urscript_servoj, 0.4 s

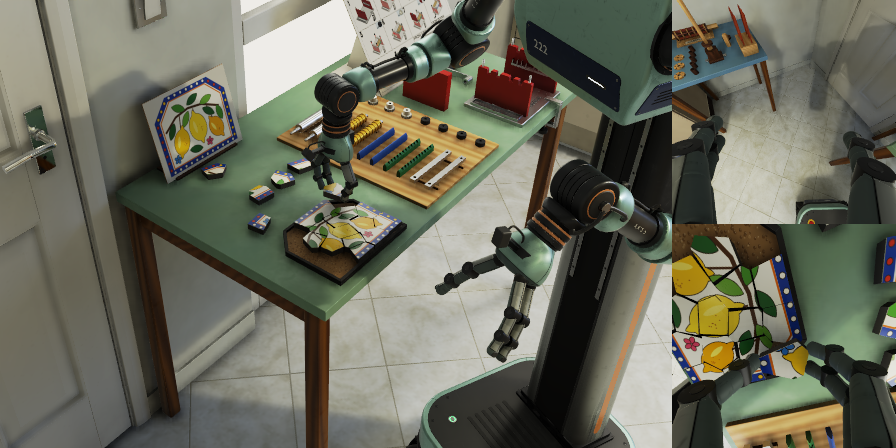R joints -14 33 103 33 -86 86, 348 -391 63, 0 0 -100, 20 -98 0, 47, tips 0 -34 146, 12 32 147, -12 29 147. L joints -11 6 140 3 -83 89, 470 249 299, 71 1 -70, -6 -100 -8, 126, tips 0 75 145, 12 -74 147, -12 -74 147. Torso joints 859. Base. Camera 1039 883 1130, -37 -68 -63, -88 47 2
servoj([-0.2482, 0.5833, 1.7962, 0.5678, -1.5067, 1.4971]) # right
rq_move(159) # right
set_thumb([0.000, -0.034, 0.146]) # right
set_index([0.012, 0.032, 0.147]) # right
set_middle([-0.012, 0.029, 0.147]) # right
servoj([-0.1935, 0.1026, 2.4426, 0.0486, -1.4539, 1.5524]) # left
rq_move(0) # left
set_thumb([0.000, 0.075, 0.145]) # left
set_index([0.012, -0.074, 0.147]) # left
set_middle([-0.012, -0.074, 0.147]) # left
set_torso([0.859])
set_base([0.000, 0.000, 0.0000])

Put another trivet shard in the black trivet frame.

servoj([-0.0813, 0.1577, 1.7733, 0.1640, -1.6859, 1.3430]) # right
rq_move(189) # right
set_thumb([0.000, -0.023, 0.143]) # right
set_index([0.012, 0.023, 0.145]) # right
set_middle([-0.012, 0.021, 0.145]) # right
servoj([-0.1950, 0.1052, 2.4435, 0.0507, -1.4523, 1.5545]) # left
